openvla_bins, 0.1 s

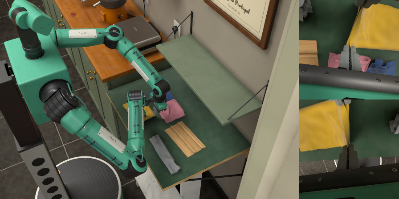R -56 100 1871, 7 54 84, 44 74 -51, 2. L 34 71 1893, -13 62 77, -45 -73 51, 2. Base. Camera 1504, -5 -69 -72

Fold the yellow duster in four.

124 117 128 126 130 126 0 124 117 128 125 129 127 0 128 128 128
